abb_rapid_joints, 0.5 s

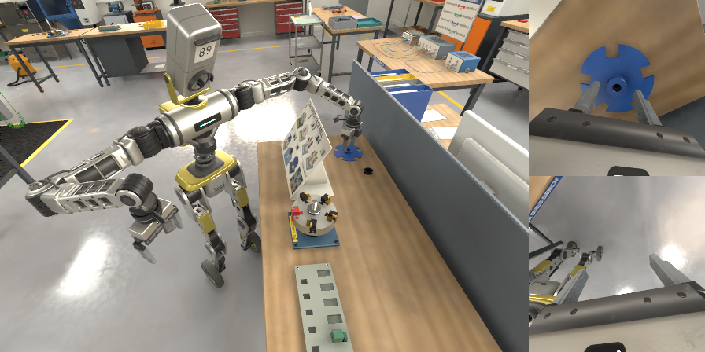R joints 95 78 -81 116 -83 102 16, 360 -349 1102, 0 0 -100, 39 -92 0, 110. L joints 99 78 -125 65 104 -67 -17, 379 606 923, 0 0 -100, 0 100 0, 60. Torso joints 483. Base. Camera 865 -388 1688, -57 48 -67, 69 72 -7
T_ROB_R: MoveAbsJ [95.4,78.4,-81.1,116.5,-82.8,102.2,15.9], vmax, fine, tool0;
T_ROB_R: g_MoveTo 109.5;
T_ROB_L: MoveAbsJ [99.4,78.1,-125.4,64.7,103.8,-67.5,-16.8], vmax, fine, tool0;
T_ROB_L: g_MoveTo 59.5;
Set_torso [483.3];
Set_base [0.0,0.0,0.0];

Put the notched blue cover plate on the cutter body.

T_ROB_R: MoveAbsJ [94.9,78.4,-80.7,116.5,-82.9,102.2,15.9], vmax, fine, tool0;
T_ROB_L: MoveAbsJ [95.3,78.4,-120.5,64.4,102.6,-67.9,-16.8], vmax, fine, tool0;
Set_base [-0.3,0.0,0.0];
